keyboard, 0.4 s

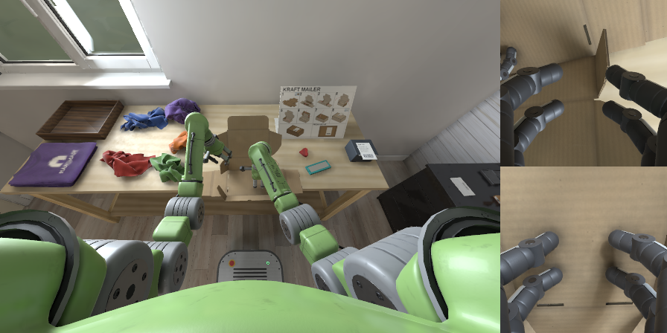R 42 791 406, 1 100 1, -2 -1 100, 41, tips 19 -28 146, 18 29 147, -18 28 147, -18 -28 147. L -136 671 460, 22 97 6, -93 19 31, 36, tips 18 26 147, 18 -26 147, -18 -26 147, -18 26 147. Base. Head 0 58. Camera 1609, 0 85 53, 100 0 0

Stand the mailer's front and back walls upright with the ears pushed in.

L> a6 f29 w3 k8 e4 l1 x1 index 0 1 -1 middle 0 2 -1 ring 0 -2 -1
